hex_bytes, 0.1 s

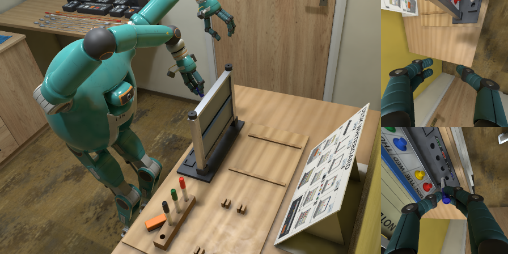R -77 784 1121, 31 93 -19, -59 35 73, 4, tips 0 -12 145, 12 6 146, -12 12 147. L 41 640 1269, 40 89 -21, -78 46 43, 45, tips 0 32 146, 12 -30 146, -12 -30 147. Base. Camera 980, -9 65 75, 99 14 0

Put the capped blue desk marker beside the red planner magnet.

7F181083D800800800FFF800800800800800800800800800800800800800800800A56800800800800800800800800800800800800
